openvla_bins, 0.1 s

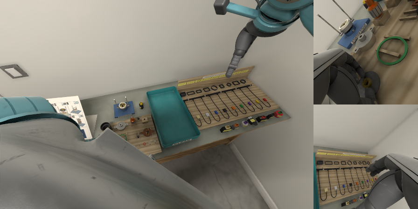R 225 -122 351, 0 61 79, 55 -66 51, 96, tips 15 -12 123, 21 106 124, 4 106 125. L -308 244 787, 1 59 80, -10 80 -59, 15, tips 17 -26 107, 17 -69 107, 6 -43 74. Base. Camera 782, 0 -61 -79

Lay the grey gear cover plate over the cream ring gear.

128 128 128 128 128 128 255 128 128 128 128 128 128 128 128 128 128 128 128 128 128 128 43 128 128 128 128 128 128 128 128 128 128 128 128
